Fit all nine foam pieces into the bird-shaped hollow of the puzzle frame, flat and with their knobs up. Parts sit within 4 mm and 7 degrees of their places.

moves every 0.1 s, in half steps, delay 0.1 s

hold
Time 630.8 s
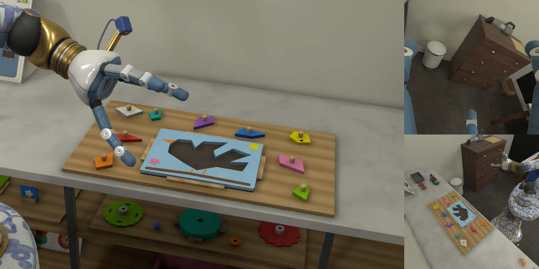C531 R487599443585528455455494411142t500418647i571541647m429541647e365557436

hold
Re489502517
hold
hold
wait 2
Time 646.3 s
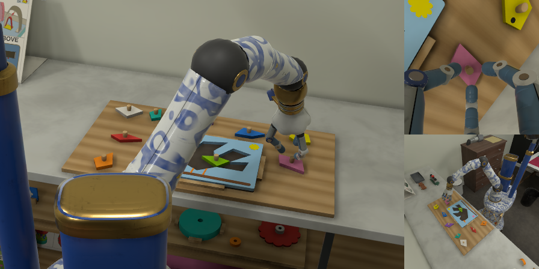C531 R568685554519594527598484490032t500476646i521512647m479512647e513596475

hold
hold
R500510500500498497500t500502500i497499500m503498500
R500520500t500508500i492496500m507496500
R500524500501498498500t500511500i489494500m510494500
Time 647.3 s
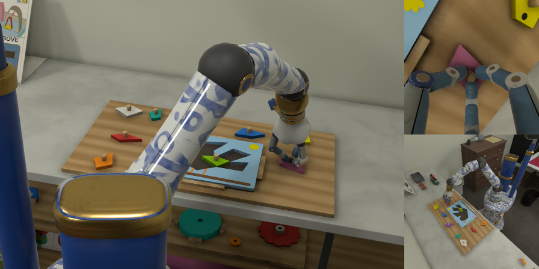C531 R568691554519595527598484490011t500485645i512507646m489507645e515597477

Rt500503499i495497498m504497498
hold
R500498500
R500488500
R500476500
R490466500499490502500
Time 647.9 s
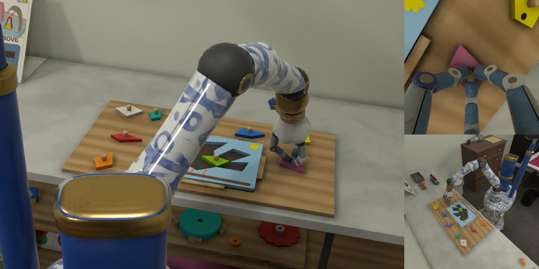C531 R568690554519595527598484490009t500486646i510506646m489506646e515597477

R476462502499478502500
R458466506499462502500
R441474508496448502500
R431486508496438502500
R423496509496430502500
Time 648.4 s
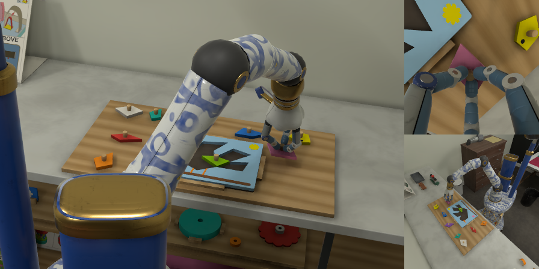C531 R559681555511595529597484517008t500486647i510506646m490506646e512594473

R419500511496428502500e513502490
R421500510496430502500
R431500508496438502500
R443502509497450500500
R460506507499464502500
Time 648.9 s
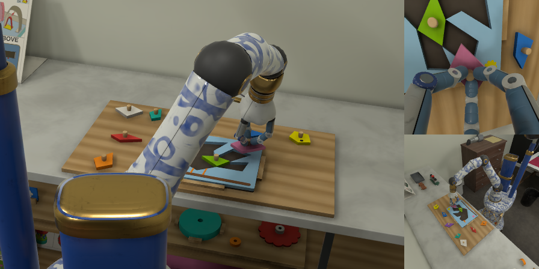C531 R538681558493596526568486572008t500486647i510506646m490506646e514594471

R475512503499478502500
R489518501499490502500i498498499
R494522501
R498516499
R501506498500500500500
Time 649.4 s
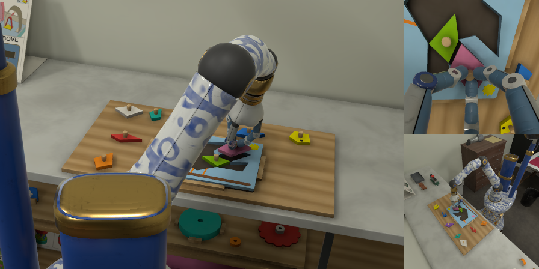C531 R532685559488597523553487584008t500486647i510506646m490506646e515595472

hold
hold
R498500506484504498500
R498500509472506496500
R498504509480504497500t500504498m502498499
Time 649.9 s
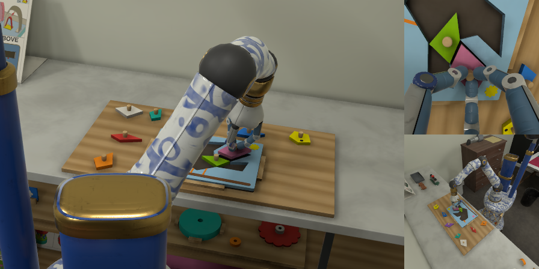C531 R532685558489598519554490583008t500486647i510506646m490506646e516596475

R500506503
R500506500498500499500
R500508500
R500508500
R500510500
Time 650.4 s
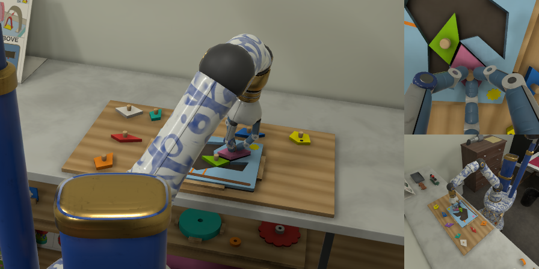C531 R532687559490599510556497583008t500486646i510506646m490506646e516599480

R500510500
R500510500
hold
hold
hold
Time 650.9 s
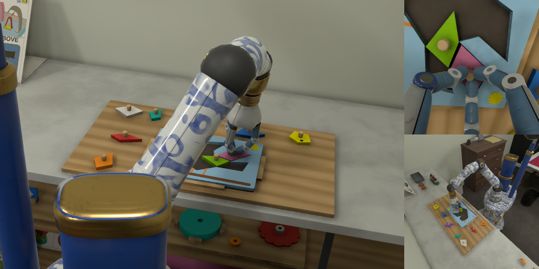C531 R532690559490599510556497583008t500486646i510506646m490506646e517599480

Rt500502499i499499499m501499499
R500498500t500499500i500499500m501500500
R500494500i501500500m499500500
R500490500t500498500i502501500m498501500
R500478500t500498500i502502500m497501500
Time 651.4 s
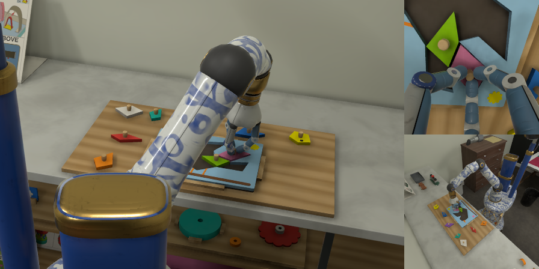C531 R532689559490599510556497583010t500485647i510506646m490506646e516599480

R503468500501498498500t500497500i503502500m497502500
R512468504512492491500t500492500i509505500m492505500
R524474511523482480500i509505500m492505500e486478466
R541478519535470461500e476472456
R558482527543460447500m496502501
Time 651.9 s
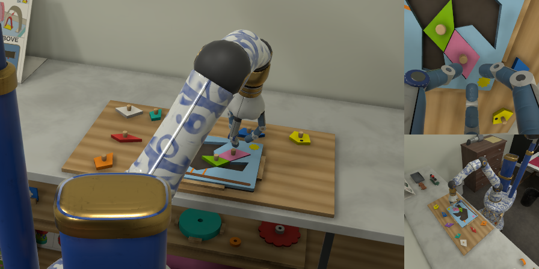C531 R536682562500598521546481587027t500477646i518511646m482511646e514596476

R570490534536452440500
R578498540525450438500
R580502544507446448500
R580500547489446459500
R588500550477444475500
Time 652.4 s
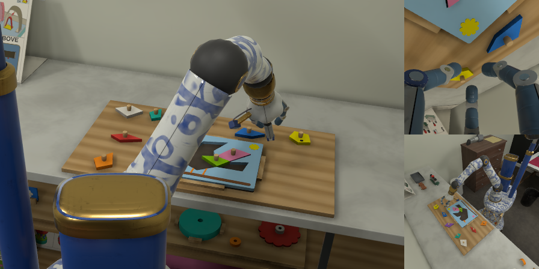C531 R556679572528583548485454588032t500476646i521512646m479512647e512594472

R587500551469444488500
R581508542470448502500
R563518536476456512500
R545526524483468512500
R526528515490480510500
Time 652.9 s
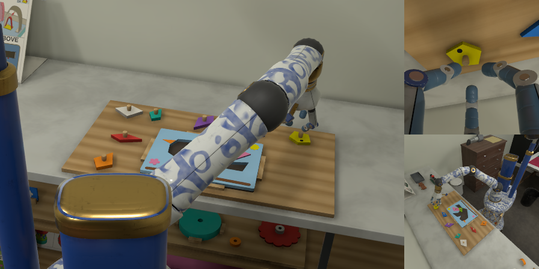C531 R577682583510593536444476579032t500476646i521512646m479512647e534619486

R512518507496490505500
hold
hold
hold
R502512501t500503500i498499500m503498500
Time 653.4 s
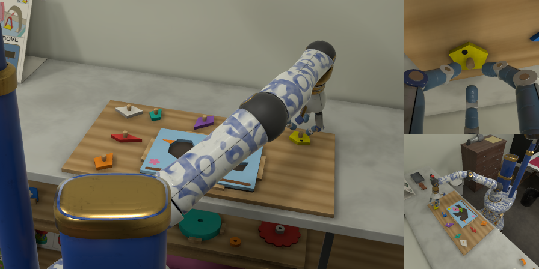C531 R579685585504594533439476576032t500476646i521512646m479512647e536629493

R500522503t500508500i493496500m507495500
R499528502t500512500i490494500m510494500
R497524500500500497500t500502500i499499500m502499499
R500514500t500503499i495497498m506497498
R500504500500500500500t500503500i497498500m503498500
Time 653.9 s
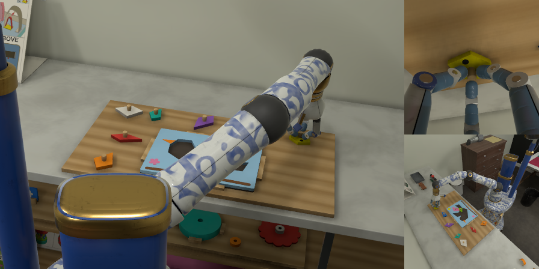C531 R579690585506594533439477576015t500485646i515508646m486508646e537630493

Rt500502500i496498499m503498499
Rt500501500i497498499m503498499
Rt500502499i496498498m504498498
hold
R500498500
R500488500
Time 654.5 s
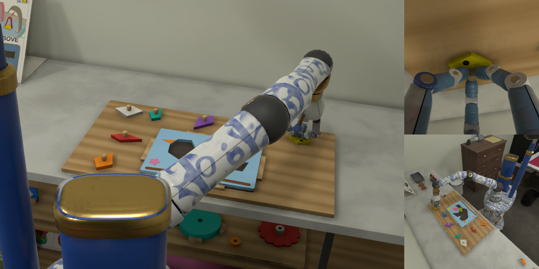C531 R579691585505594533439477576009t500488646i512507646m489506646e537630493

R497474500500502500500
R487464497500510500500
R474462495500520500500e488462483
R456464491500534500500i497498499
R440472489497548500500
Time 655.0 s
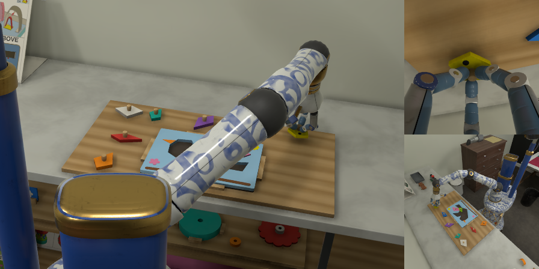C531 R576684584508594533445477580009t500488646i512507646m489506646e535625491

R427486487497558500500
R421496485497564500500
R419498483498566503500
R418500485498566503500
R420500486497566500500e443472519
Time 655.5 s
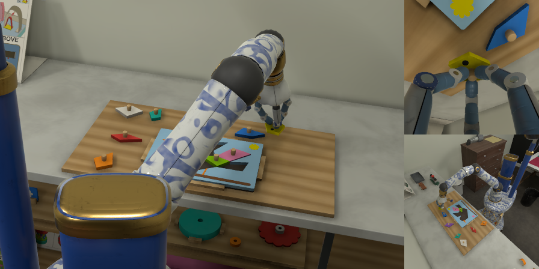C531 R555681580523595522501477597009t500487646i512506646m489506646e517605490

R420500486497568500500e449482521
R420500486498568503500
R420500486498566503500
R420498486499566502500m502498499
R420498486499566502500
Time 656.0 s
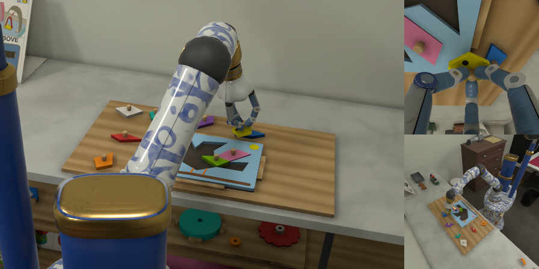C531 R535681576529595506553478582009t500487646i512506646m490506646e505602495

R421500488499566502500
R421500488499566502500
R423500486500568503500
R425500486500566503500e478506516
R434500487500556500500e482506514
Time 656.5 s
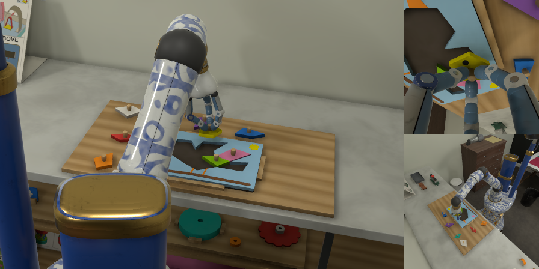C531 R513681572525596489592480534009t500487646i512506646m489506646e495602500

R447502490500546500500
R460506492499532502500
R476510495499520502500
R490518497502510501500
R496522499
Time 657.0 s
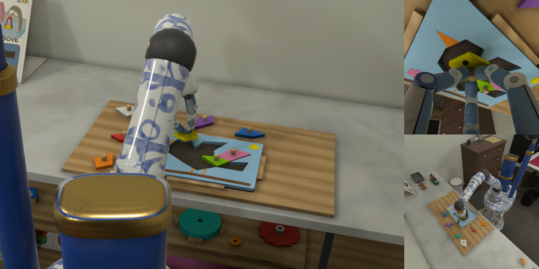C531 R500682569518596480598481497009t500487646i512506646m489506646e491603503

R500514500
hold
hold
hold
R498504499504502501500
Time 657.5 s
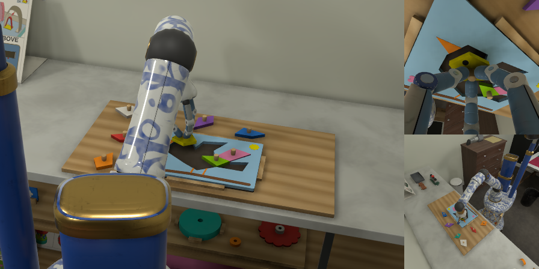C531 R499685569518596481598481496009t500487646i512506646m489506646e491603503

R495508496507502500500
R497510498
R499512502
R500512503
R500510500
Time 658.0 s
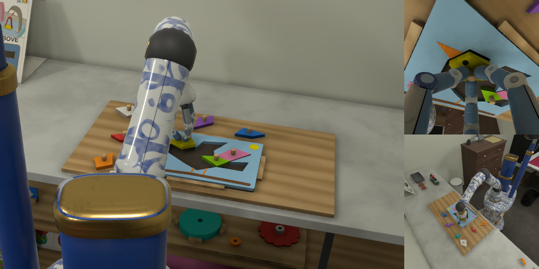C531 R499688569517597483598481494009t500487646i512506646m489506646e491602502

R500510500
R500510500
R500506500
hold
hold
Ri498499499m501499499
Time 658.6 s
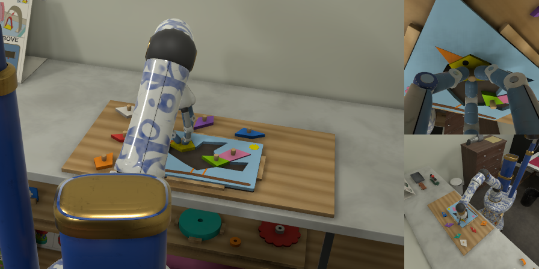C531 R498690569517597484598481494009t500487646i512506646m489506646e491603503

R500498500t500499500i500500501m501500500
R500494500i501501500m499501500
R500490500t500498500i502501500m498501500
R500478500t500498500i502501499
R499466502504500501500t500497500i503502500m497502500
R489464511526500502500t500491500i507505500m492505500
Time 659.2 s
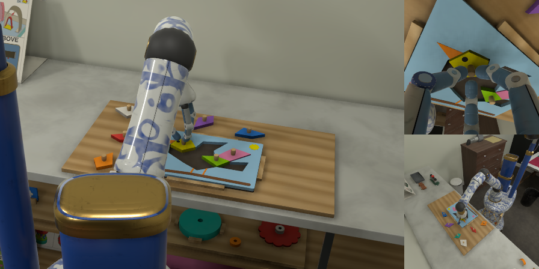C531 R498687569517597484598482494013t500485646i513507646m487507646e491602502

R475470523549500505500i507504500
R455478539574500512500t500494501m494504501
R439486557591502519500t500497501
R425490571582504525500i501501501
R418496583557506524500e490498503
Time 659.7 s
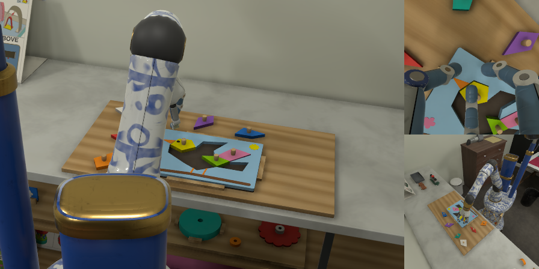C531 R487680581508591541599498486031t500476647i521511646m479512647e486589484

R413502594521508516500
R411502596488510506500
R420506587467514490500
R434512573460516477500
R451522551467514474500
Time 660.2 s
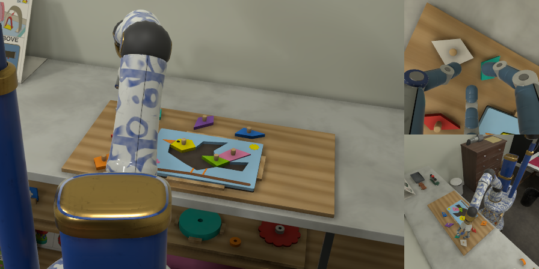C531 R465681605509592539597501476032t500476647i521512647m479512647e479599501

R467530533477510477500
R483520515488506486500
R494508505
hold
hold
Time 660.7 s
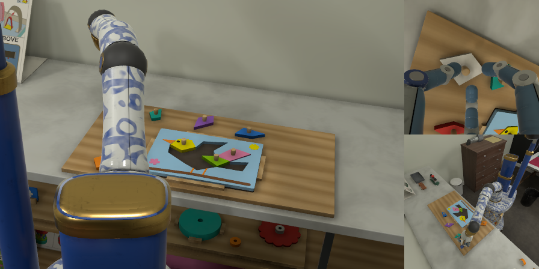C531 R460685611523594523594484471032t500476647i521512647m479512647e467617519

R496512499t500503500i497498500m502498500
R495522496503498500500t500509500i492496500m507496500
R497528498i494496500
R498524499t500504499i494497498m506497498
R500514500t500502500i497498500m502499500
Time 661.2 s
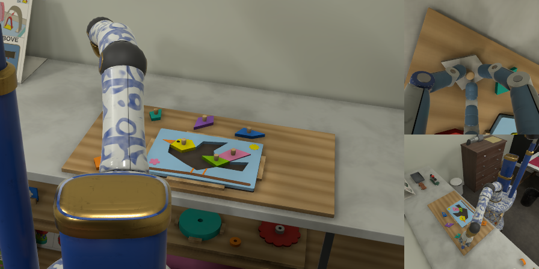C531 R459690611523594525595484472018t500484647i515509647m485509647e467617518

Rt500502500i498499500m502498500
R500504500t500503499i496498498m504498498
R500504500t500503499m504497498
Rt500503499i496498498m504498498
hold
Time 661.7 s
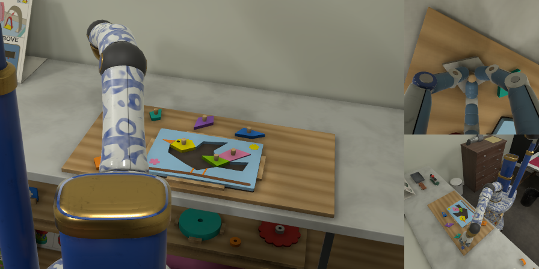C531 R459691611523594525595484472010t500487645i511507645m488507645e466617519

R500498500
R501488498499500502500
R502474497
R508462493499492502500
R514460485500478500500
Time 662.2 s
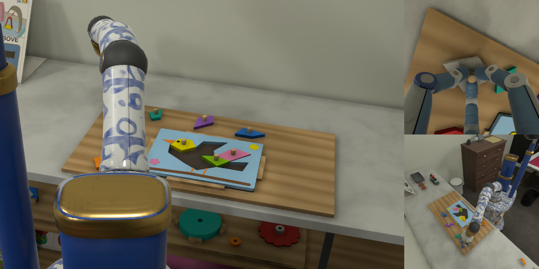C531 R459686610521594525595485474010t500488646i511507646m488507646e468615517

R524466473500464500500e545452461
R531474463499452502500e557446453
R537484458499440502500e561448446
R541494453499434502500
R542498452497432500500
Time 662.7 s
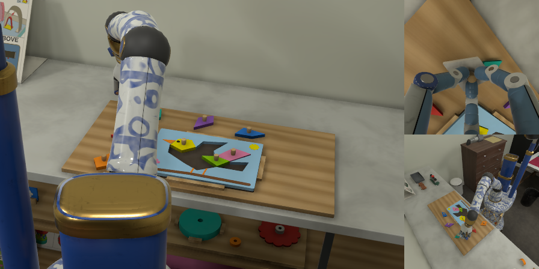C531 R466681601510594532598484515009t500488646i511507646m489507646e478604507

R542500452496432502500
R542500452496432502500
R544498453497432500500
R543500454497432500500
R544500456496432502500e568510474
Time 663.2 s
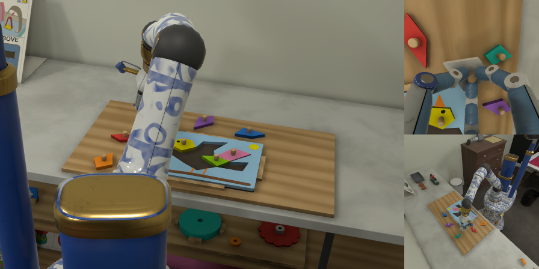C531 R477681588491595531569483571009t500488646i511507646m489507646e495597494

R543500454496430502500e570516478
R541500456497430500500e563518480
R541500456497432500500e558520484
R541500456497432500500e555524487
R541500456497430500500
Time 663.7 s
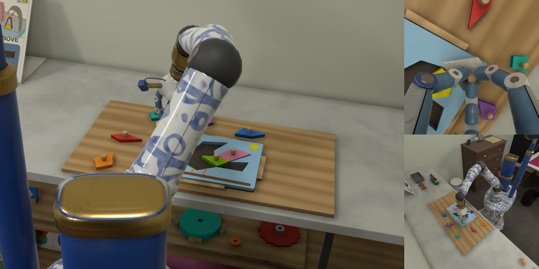C531 R488681576477596518512484598009t500488646i511507646m489507645e511600487

R540500455497432500500
R540500455498432499500
R540500455498432499500
R538500456498432499500m502499499
R538500456498430499500e532524497
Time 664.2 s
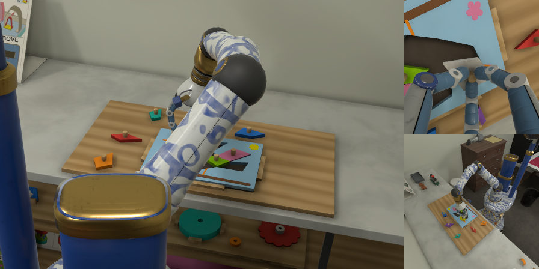C531 R499681563472596501450485585009t500488646i511507646m489507645e522605483

R538500456498430499500e531524496
R538500456498434499500e523518493
R532500462498442499500e516512492
R526502469498452499500e513510493
R519506479498466499500
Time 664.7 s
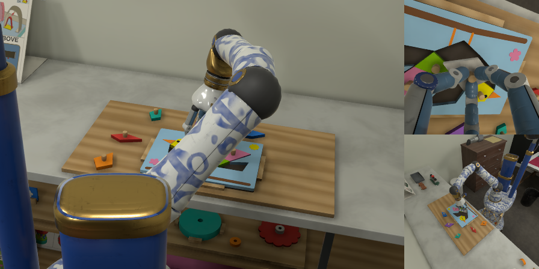C531 R508681551478597486410486542009t500488646i511507646m488507645e529609480

R511512486498478499500
R506518492
R502522497
R500514500
hold
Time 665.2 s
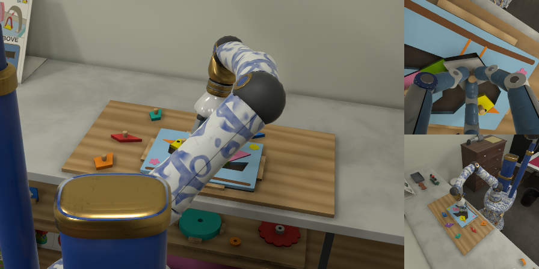C531 R511685548481597482405487529009t500488646i511507646m488507645e531611479

R500500500
hold
R500500500500498500500
R498504499501496498500
R496508499501494496500
R497512498501494496500
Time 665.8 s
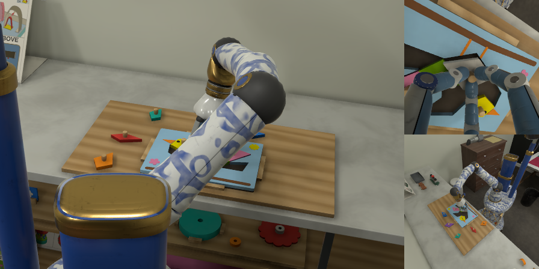C531 R510686548482597482405488527009t500488646i511507646m488507645e531611480

R498516499501498498500
R500516500
R500512500t500502499
R500510500500498500500
R501510498
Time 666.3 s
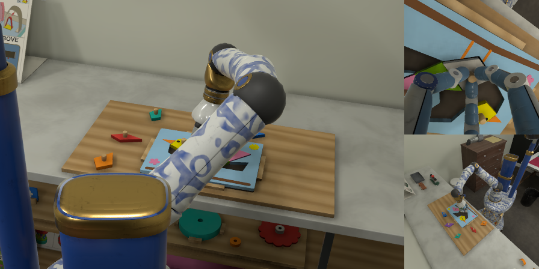C531 R510690548484597482404489526009t500488646i511507646m489507645e531612480

Ri498498499
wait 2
Rt500501500i499499500m501500500
R502498501t500499500i499500500m500500501
R502494501i501501500m499500500
R500490500t500498500m498501500
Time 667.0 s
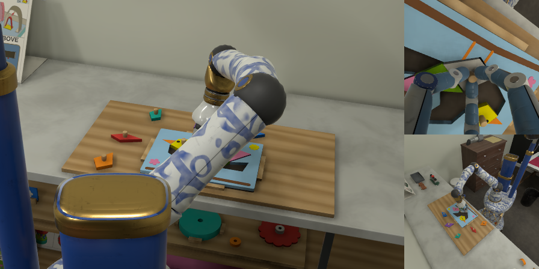C531 R510691548484597482404489525010t500487646i512507646m488507646e531612480

R498478499t500498500i502501500
R497466500503500500500t500497500i503502500m497502500
R484466501515504494500t500491500i508504500m493504500e489472469
R467470500531508489500t500491501
R445470503555516481500i506503501m495503501
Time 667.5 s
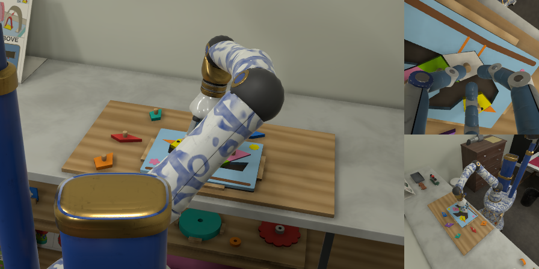C531 R508684548487599491404490526022t500481646i516509646m483510646e530608477

R425474506571522479500m497502501
R404484504574526486500
R392496506567526498500
R388506502540522513500
R388506498511518526500
